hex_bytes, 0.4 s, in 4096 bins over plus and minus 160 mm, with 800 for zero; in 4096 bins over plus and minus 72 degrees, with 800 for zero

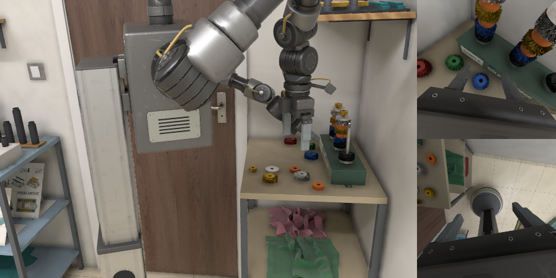R 219 372 975, 0 100 0, 20 0 -98, 110. L 403 564 1501, 71 67 22, 30 0 -95, 68. Base. Camera 670, -1 35 94, 100 4 0

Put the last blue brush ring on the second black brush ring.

80080080080080080000075F7CD8D38078007F9610800800800
